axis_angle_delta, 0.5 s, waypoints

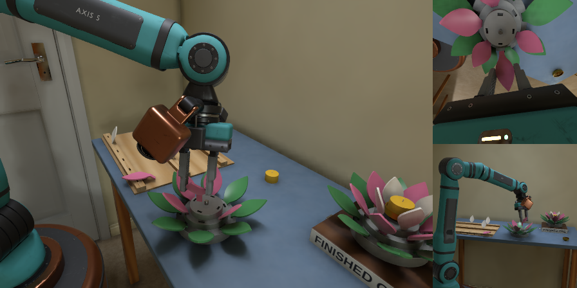R 425 -454 130, -22 -19 -96, 65 -76 0, 38. Camera 204 -792 406, 56 71 -42, 79 -61 2

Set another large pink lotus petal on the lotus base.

position: -0.5 -1.4 -2.9; rotation: -0.64 0.68 0.35 1.0; gripper: 3.6
